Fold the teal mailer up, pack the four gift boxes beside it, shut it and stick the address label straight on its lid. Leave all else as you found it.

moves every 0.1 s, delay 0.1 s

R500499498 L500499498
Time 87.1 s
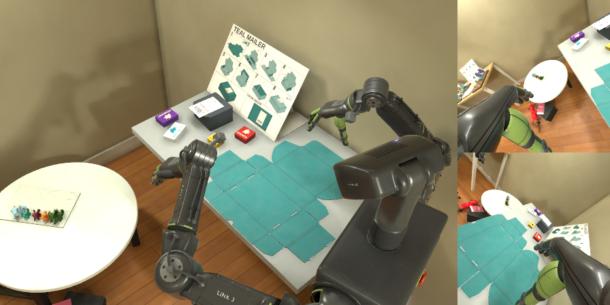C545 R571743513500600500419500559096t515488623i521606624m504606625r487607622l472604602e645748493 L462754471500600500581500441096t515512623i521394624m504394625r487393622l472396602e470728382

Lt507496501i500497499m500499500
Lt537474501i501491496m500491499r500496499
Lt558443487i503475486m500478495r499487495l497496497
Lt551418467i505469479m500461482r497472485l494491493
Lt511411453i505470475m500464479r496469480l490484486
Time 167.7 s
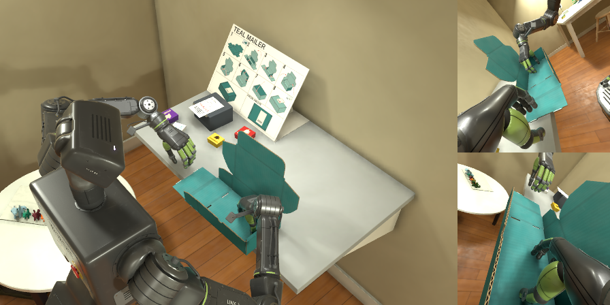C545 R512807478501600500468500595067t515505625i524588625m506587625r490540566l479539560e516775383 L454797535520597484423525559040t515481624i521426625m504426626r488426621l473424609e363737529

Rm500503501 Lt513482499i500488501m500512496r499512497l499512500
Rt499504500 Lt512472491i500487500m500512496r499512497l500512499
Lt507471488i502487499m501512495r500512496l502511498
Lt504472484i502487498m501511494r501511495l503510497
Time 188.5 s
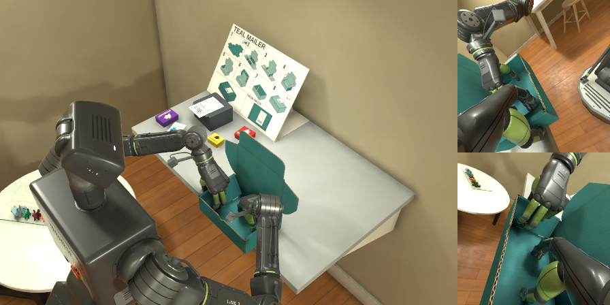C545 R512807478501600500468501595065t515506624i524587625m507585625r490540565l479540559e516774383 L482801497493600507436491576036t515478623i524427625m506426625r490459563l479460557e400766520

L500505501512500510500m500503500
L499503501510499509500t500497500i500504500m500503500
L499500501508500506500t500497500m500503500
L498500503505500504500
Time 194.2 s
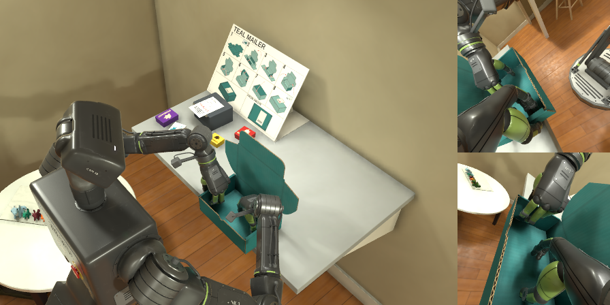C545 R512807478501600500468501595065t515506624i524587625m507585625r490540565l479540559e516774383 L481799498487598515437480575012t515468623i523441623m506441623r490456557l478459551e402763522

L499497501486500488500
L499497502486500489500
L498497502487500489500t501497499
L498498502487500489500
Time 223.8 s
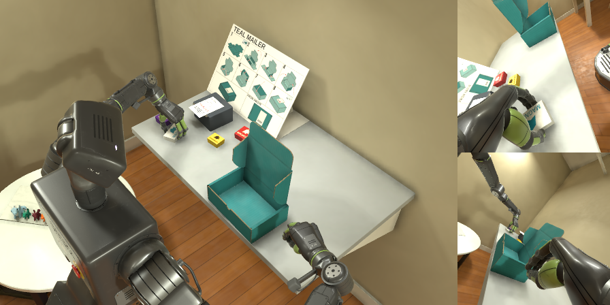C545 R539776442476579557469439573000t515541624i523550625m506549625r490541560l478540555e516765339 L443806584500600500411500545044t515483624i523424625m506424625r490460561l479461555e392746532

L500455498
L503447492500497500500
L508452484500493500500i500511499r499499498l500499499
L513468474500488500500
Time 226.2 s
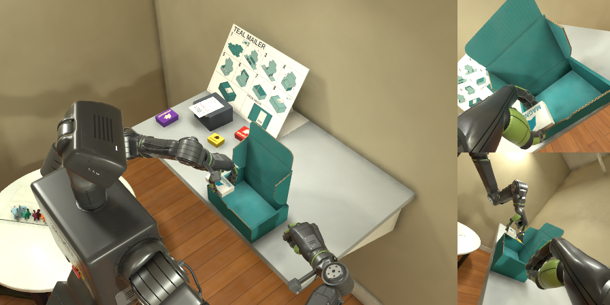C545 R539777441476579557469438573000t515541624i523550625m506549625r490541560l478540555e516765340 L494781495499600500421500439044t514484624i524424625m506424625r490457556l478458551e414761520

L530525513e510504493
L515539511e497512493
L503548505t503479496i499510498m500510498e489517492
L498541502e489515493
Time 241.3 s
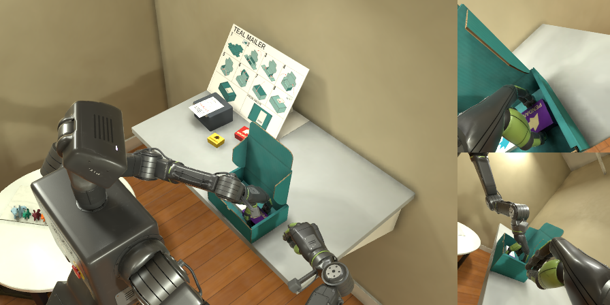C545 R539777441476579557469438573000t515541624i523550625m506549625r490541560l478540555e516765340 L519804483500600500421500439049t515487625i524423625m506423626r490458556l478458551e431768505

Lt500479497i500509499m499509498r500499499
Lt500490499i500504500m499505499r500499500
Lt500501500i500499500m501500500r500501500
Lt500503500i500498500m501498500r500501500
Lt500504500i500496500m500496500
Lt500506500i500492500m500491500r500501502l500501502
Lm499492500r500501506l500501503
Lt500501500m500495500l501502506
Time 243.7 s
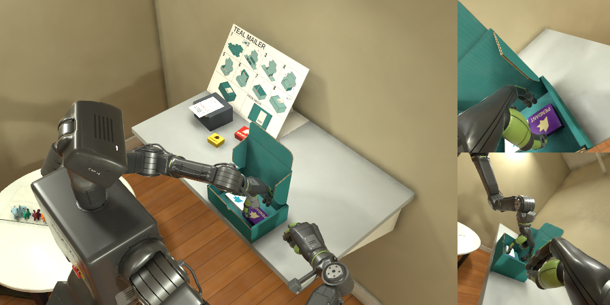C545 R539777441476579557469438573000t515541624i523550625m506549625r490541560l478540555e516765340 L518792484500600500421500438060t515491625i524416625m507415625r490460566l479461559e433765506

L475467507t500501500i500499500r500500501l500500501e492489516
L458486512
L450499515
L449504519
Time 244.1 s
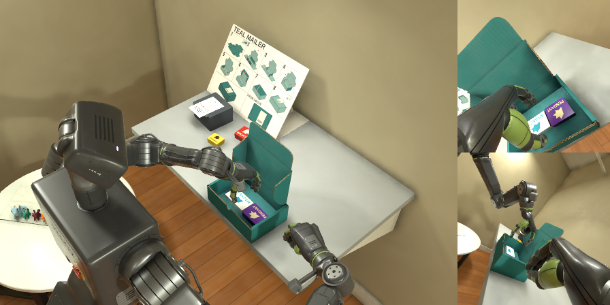C545 R539777441476579557469438573000t515541624i523550625m506549625r490541560l478540555e516765340 L503781488501600500421501438062t515492625i524415625m507415626r490460567l479461560e425762515

L454504527
L460502535
L465501540e450489519
L470501544e451485517
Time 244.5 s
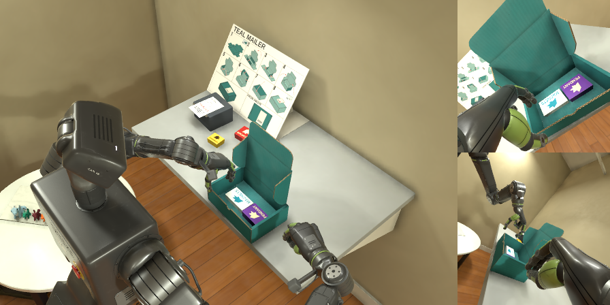C545 R539777441476579557469438573000t515541624i523550625m506549625r490541560l478540555e516765340 L487782500500600500421501438062t515491625i524415625m507415626r490460567l479461560e408762521

L478500547499499500500e459484513
L486500550499498500500
L495499552500497500500
L502499553501496500500
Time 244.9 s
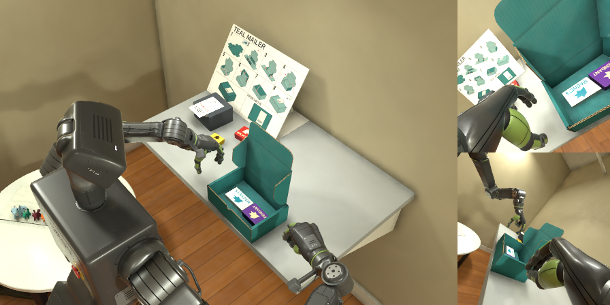C545 R539776441476579557469438573000t515541624i523550625m506549625r490541560l478540555e516765340 L479783522500600500422500437062t515491625i524415625m507415626r490460567l479461560e390756527

L505498553501496500500
L505498552500496500500
L504499552500496500500
L505499551501496499500
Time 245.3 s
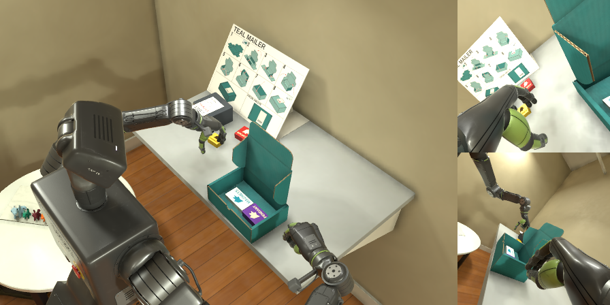C545 R539777441476579557469438573000t515541624i523550625m506549625r490541560l478540555e516765340 L482782545499600499426499432062t515491625i524415625m507415626r490460567l479461560e388752529

L505499551501496499500
L505500551501496500500
L504508544501496500500
L503516534
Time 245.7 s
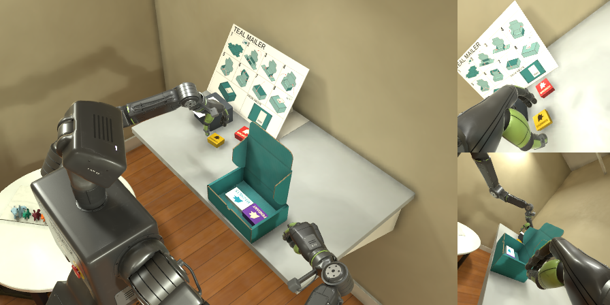C545 R539777441476579557469439573000t515541624i523550625m506549625r490541560l478540555e516765339 L485783568500600499430499428062t515491625i524415625m507415626r490460567l479461560e394749530

L501512518
L500503505501499499500
hold
hold
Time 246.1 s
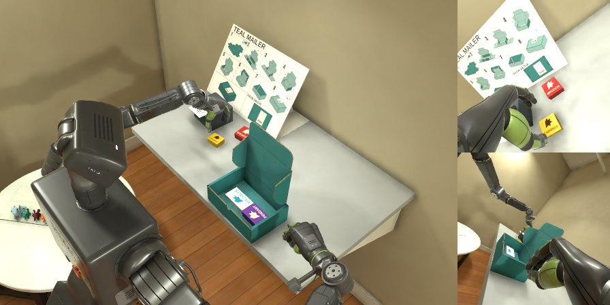C545 R539777442476579557469439573000t515541624i523550625m506549625r490541560l478540555e516765339 L485787575500600500432500427062t515491625i524415625m507415626r490460567l479461560e398750530

hold
hold
L500500498
L500500498
hold
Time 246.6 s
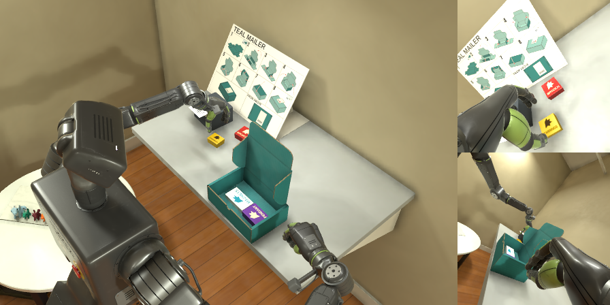C545 R539777441476579557469439573000t515541624i523550625m506549625r490541560l478540555e516765339 L486787575500600500432500427062t515491625i524415625m507415626r490460567l479461560e398750530

hold
L499520498500501500500
L499540497500503501500
L499543498e501511494
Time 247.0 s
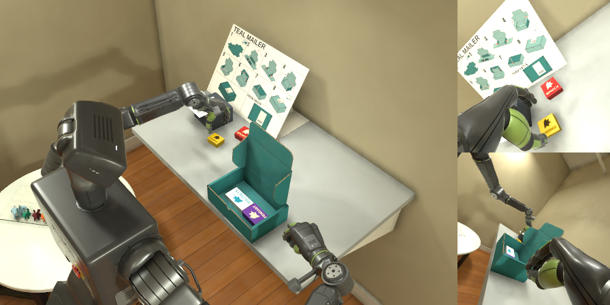C545 R539776441476579557469438573000t515541624i523550625m506549625r490541560l478540555e516765339 L486791574500600500432500427062t515491625i524415625m507415626r490460567l479461560e397751529

L499533499e501508495
L499518499
hold
hold
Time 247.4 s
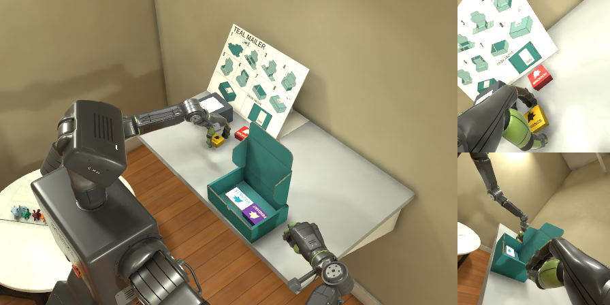C545 R539777442476579557469439573000t515541624i523550625m506549625r490541560l478540555e516765339 L486806574499600500430499429062t515491625i524415625m507415626r490460567l479461560e398756527

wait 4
L499498500
hold
hold
hold
Lt500489500i500512500m500512500
hold
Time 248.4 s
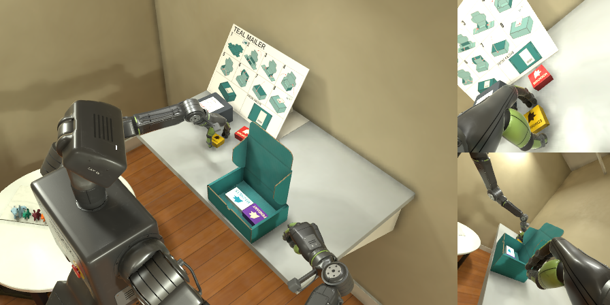C545 R539777441476579557469438573000t515541624i523550625m506549625r490541560l478540555e516765339 L486806574499600500430500428061t515491625i524415625m507415626r490460567l479461560e398755527

Lt500489500i500512500m500512500
Lt500490500i500508500
Lt500498500i500502500m500506500
Lt501495499i500503499m499504499r500500499l500500499
Lt501487497i499507498m499507497r500500497l501500497
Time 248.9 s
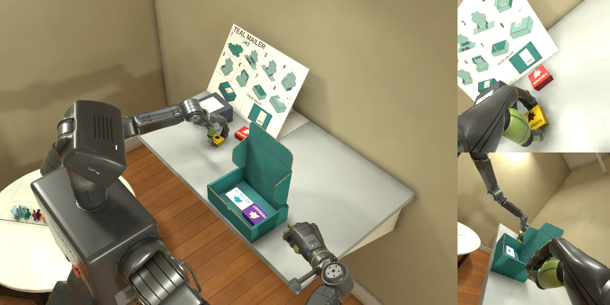C545 R539777441476579557469438573000t515541624i523550625m506549625r490541560l478540555e516765339 L486805574499600500430500428039t515481625i524427626m507427626r490460567l479461560e398755527

Lt502479495i499509498m499509496
Lr500500497
Lt501479495i499511498m500511497r500500497l501500497
Lr500500497
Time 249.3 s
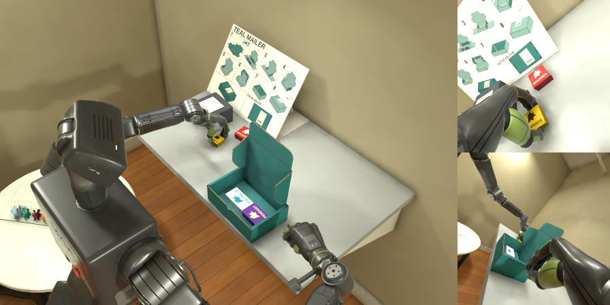C545 R539777441476579557469438573000t515541624i523550625m506549625r490541560l478540555e516765339 L486806574499600500430500428037t515480624i524428625m506429625r490460564l479461557e398755527

Lr500500497
Lr500500497l500500498
L499487500
L499467500r500499497l500499498
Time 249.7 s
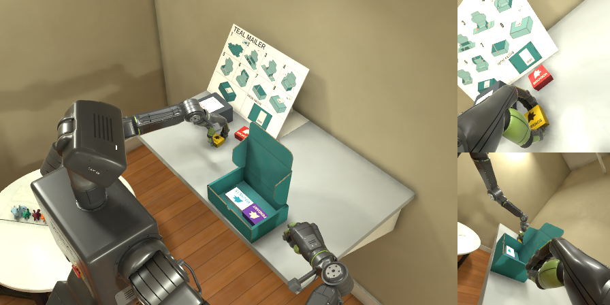C545 R539777441476579557469438573000t515541624i523550625m506549625r490541560l478540555e516765339 L486806574499600500430500428036t515480624i524429625m506429625r490460560l479461554e398755527

L499453497
L498450491
L497459479500501500500r499499499l500499499
L496474464500503500500
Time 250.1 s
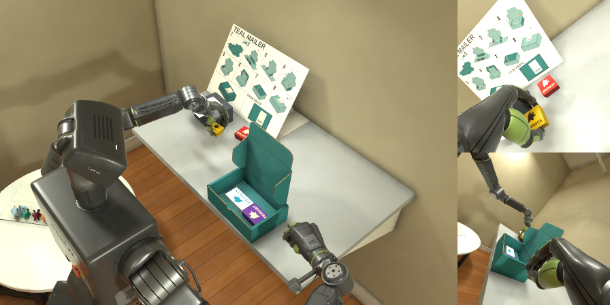C545 R539777442476579557469438573000t515541624i523550625m506549625r490541560l478540555e516765339 L485788572500600500430500428036t515480624i524429625m506429625r490459558l479460552e396750530

L495488454499503500500
L494496450499503500500r500499499l500499499
L494499449499503500500
L494500449500503500500
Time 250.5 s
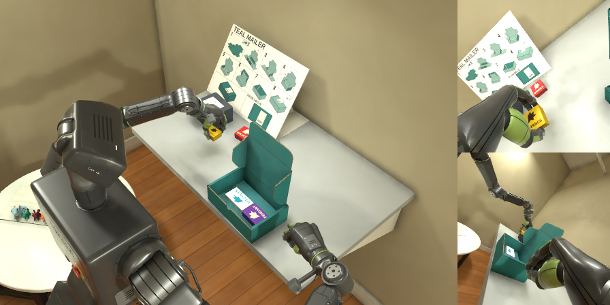C545 R539777441476579557469438573000t515541624i523550625m506549625r490541560l478540555e516765339 L483781554500600501427500431036t515480624i524429625m506429625r490458557l478459551e391750530

L494500449500504500500e495504498
L494501449499504500500e498504498
L495500449499503500500
L497500449499503500500
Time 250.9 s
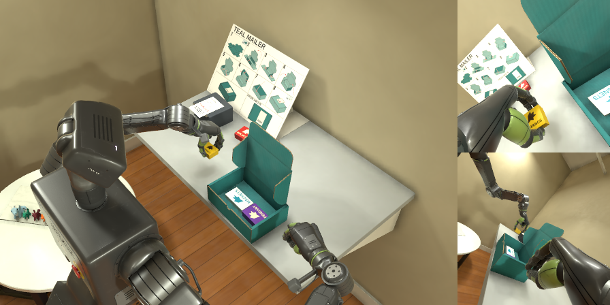C545 R539777441476579557469438573000t515541624i523550625m506549625r490541560l478540555e516765340 L481781532501600501424501435036t515480624i524429625m506429625r490458556l478458551e388753529

L502500450499503501500
L510499452
L518499454500501500500
L524499456
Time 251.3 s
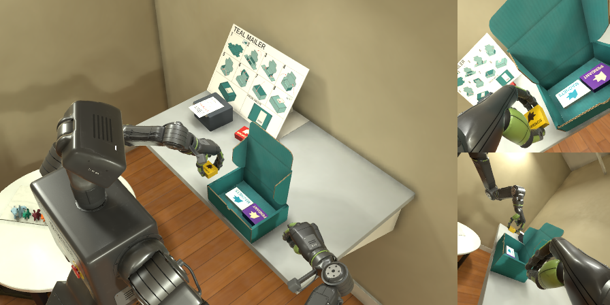C545 R539776441476579557469438573000t515541624i523550625m506549625r490541560l478540555e516765340 L482781510500600500422500438036t515480624i524429625m506429625r490458556l478458551e396758526

L531499464
L538499477e545500486
L539503493
L536511510
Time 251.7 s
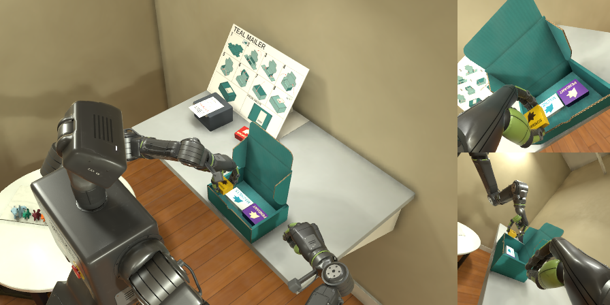C545 R539777441476579557469438573000t515541624i523550625m506549625r490541560l478540555e516765340 L495782495500600500421500438036t515480624i524429625m506429625r490458556l478458551e416761519

L526524516
L511538510500501499500
L500540503
L497530501
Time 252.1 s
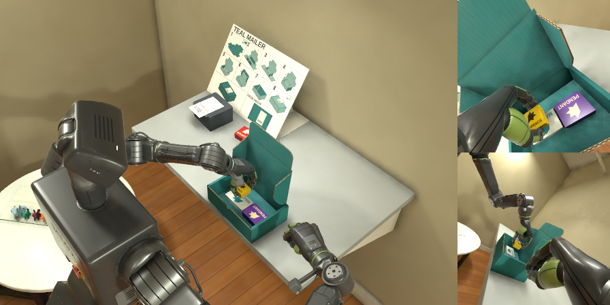C545 R539777441476579557469438573000t515541624i523550625m506549625r490541560l478540555e516765340 L508792498500600500421500439036t515480624i524429625m506429625r490458556l478458551e420763516

L498516501
hold
hold
hold
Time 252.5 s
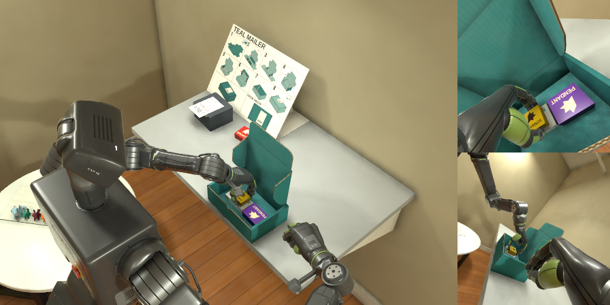C545 R539777441476579557469438573000t515541624i523550625m506549625r490541560l478540555e516765339 L507800499501600500421501439036t515480624i524429625m506429625r490458556l478458551e418767514

Lt501484497i499508498m500508498
Lt500495499i500503499m500503499
L498502500t500501500i500499500m500499500
Lt500503500i500496500m500497500
Lt500504500i500495500m500495500
Lt500506500i500492500m500491500r500500503l500502504
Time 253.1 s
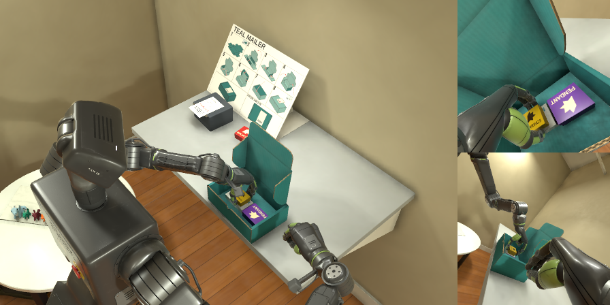C545 R539777441476579557469438573000t515541624i523550625m506549625r490541560l478540555e516765340 L507800499501600500421500439042t515483624i524426625m507427625r490458556l478458551e418767514

Lt500503500i500494500m500493500r500501504l500501503
Li500497500m500497500r500502507l501502506
Ll500500503
Lr500501505l500500503
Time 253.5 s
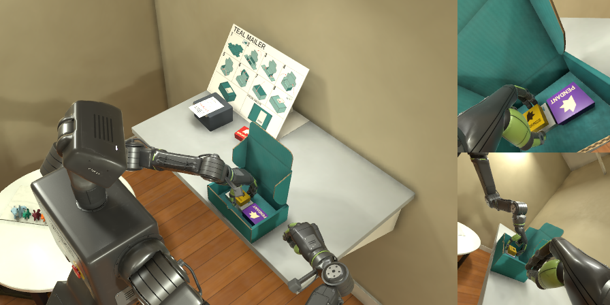C545 R539777441476579557469438573000t515541624i523550625m506549625r490541560l478540555e516765340 L507801499501600500421500439052t515487624i524420625m507420626r490460562l478460556e417767514

Lr500500502l500500502
Lr500500502
hold
L499495500t500506500i500494500m500494500l501500501
L499476501t500513500i500487500m500486500e507489506
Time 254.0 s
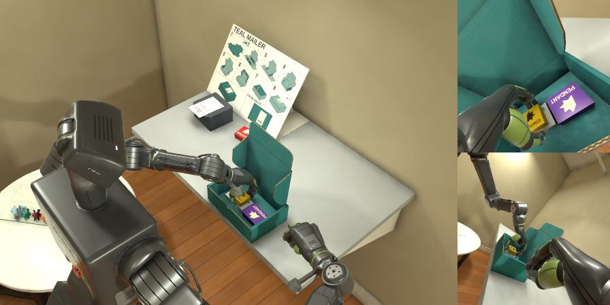C545 R539777441476579557469438573000t515541624i523550625m506549625r490541560l478540555e516765340 L507801499501600500421500439052t515487624i524420625m507420626r490460566l478460558e417767514

L498457500e512482509
L492452496i500492500l500501501
L483459491500500501500
L469478489
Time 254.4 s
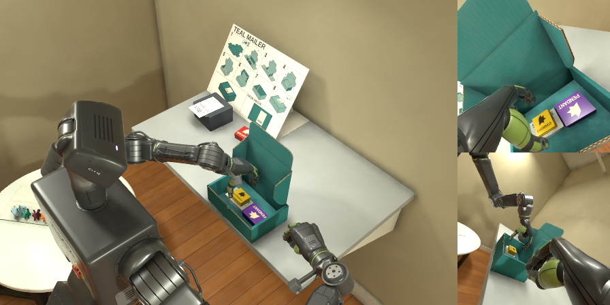C545 R539777441476579557469438573000t515541624i523550625m506549625r490541560l478540555e516765340 L506786498501600500421501439077t514499624i524407625m507407626r490460566l479461559e420761517

L458497491
L457504510
L463502530
L470501542499499500500e453488517
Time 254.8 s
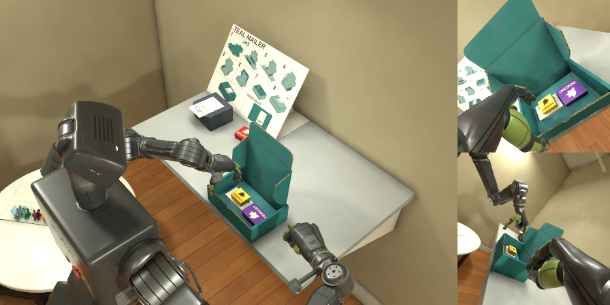C545 R539777441476579557469438573000t515541624i523550625m506549625r490541560l478540555e516765339 L491781497500600501421501439078t515500624i524406625m507406626r490460566l479461560e411762521

L478501547e458484515
L491500549500498500500
L505499549501497500500
L515499548501497499500
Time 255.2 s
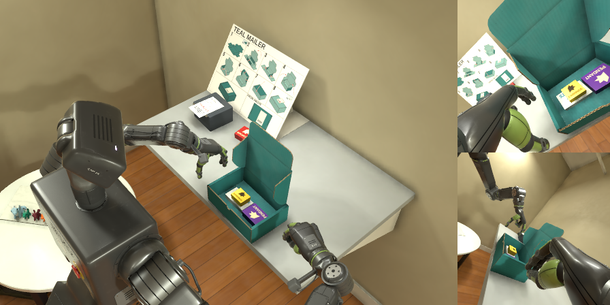C545 R539777441476579557469438573000t515541624i523550625m506549625r490541560l478540555e516765340 L482782517500600500422500437078t515500624i524406625m507406626r490460566l479461560e393756527

L519499547502497499500
L520499546502497498500
L521498547501497498500
L521499547501497499500
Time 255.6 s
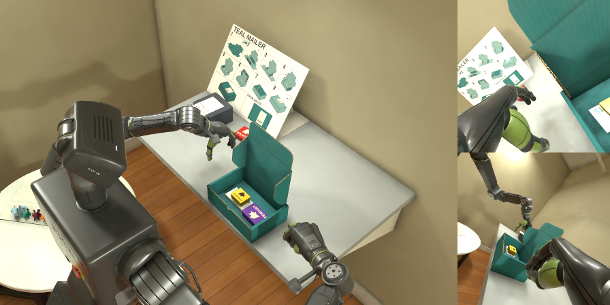C545 R539777441476579557469438573000t515541624i523550625m506549625r490541560l478540555e516765340 L490782538501600502425502434078t515500624i524406625m507406626r490460566l479461560e397754528

L522499546502496498500
L521499546502496498500
L521498546502497499500e528487499
L521498546502497499500
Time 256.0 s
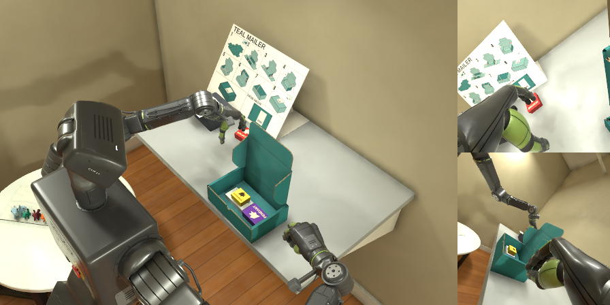C545 R539777441476579557469438573000t515541624i523550625m506549625r490541560l478540555e516765339 L500782559503600502428504430078t515500624i524406625m507406626r490460566l479461560e407751528

L521500545502497498500
L519508539502497498500
L515515530502497499500
L507512516
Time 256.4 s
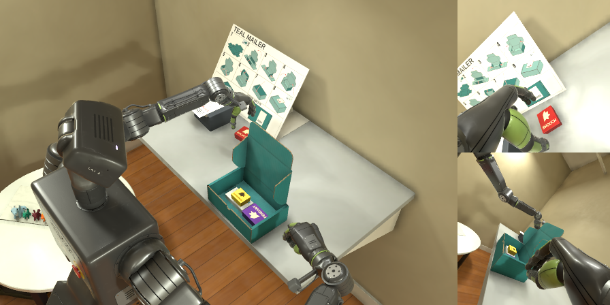C545 R539777441476579557469439573000t515541624i523550625m506549625r490541560l478540555e516765339 L510784578504600503432505427078t515500624i524406625m507406625r490460566l479461560e422744526

hold
hold
L499499499
L499499499501500500500
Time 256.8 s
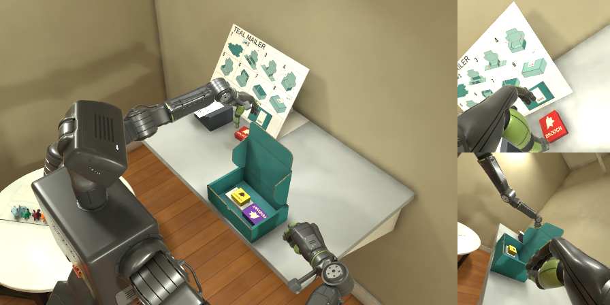C545 R539777441476579557469438573000t515541624i523550625m506549625r490541560l478540555e516765339 L512787582505600504433506426078t515500624i524406625m507406626r490460566l479461560e427743524

L500499499
hold
L499502499
L499520498
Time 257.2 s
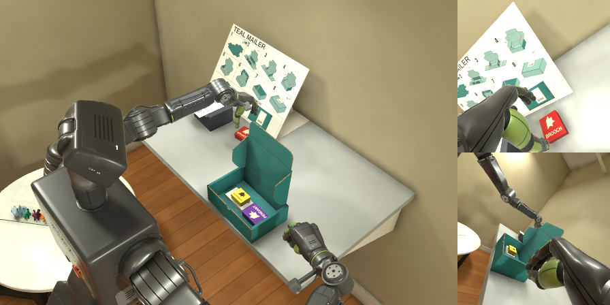C545 R539777441476579557469438573000t515541624i523550625m506549625r490541560l478540555e516765339 L512787582504600505433507426078t515500624i524406625m507406626r490460566l479461560e427743524

L500539497
L499543498
L499534499
L498519499
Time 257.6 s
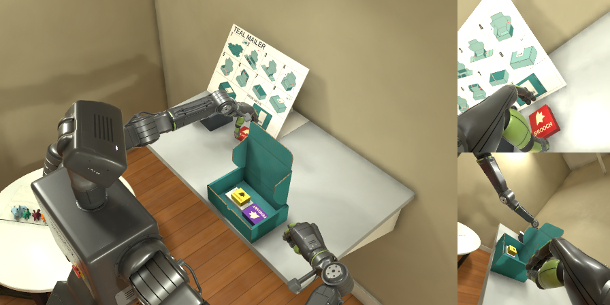C545 R539777441476579557469438573000t515541624i523550625m506549625r490541560l478540555e516765339 L512801582504600505433507426078t515500624i524406625m507406625r490460566l479461560e429747521

hold
L498499500
hold
L499499499500500499500
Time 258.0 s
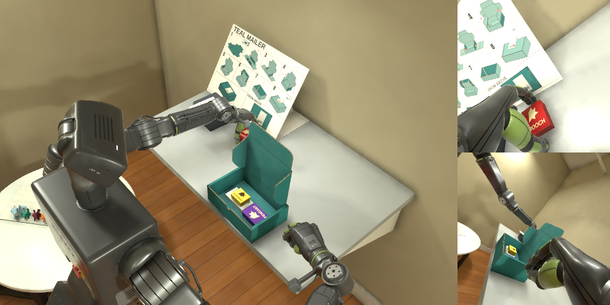C545 R539777441476579557469438573000t515541624i523550625m506549625r490541560l478540555e516765339 L512806582504600505433507426078t515500624i524406625m507406625r490460566l479461560e431749519

hold
hold
Lt500494500i500506500m500506500
Lt500488500i500512500m500512500
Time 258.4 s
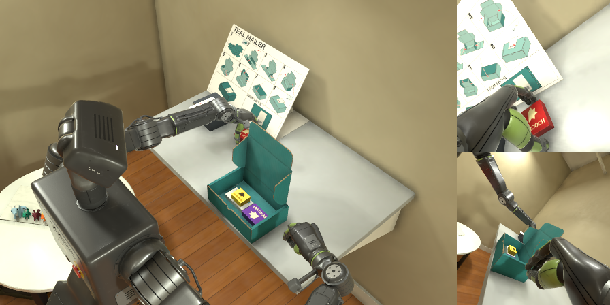C545 R539777441476579557469438573000t515541624i523550625m506549625r490541560l478540555e516765339 L512806582505600505433507426078t515500624i524406625m507406626r490460566l479461560e430749519

Lt500488500i500512500m500512500
Lt500489500i500512500m500512500
Lt500491500i500505500m500505500
Lt501498500i499501500m500501500
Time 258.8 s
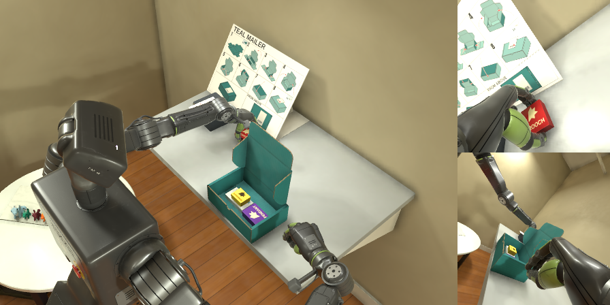C545 R539777441476579557469438573000t515541624i523550625m506549625r490541560l478540555e516765339 L512806582505600505433507426055t514489624i524420626m507419626r490460566l479461560e430749519

Lt501489499i499503499m499504498r500500498l500499498
Lt502482498i499508499m499508498r500500497l501500497
Lt501480497i499510499m500510498
Lt501479497i499512499m500511498r500500497l501499497
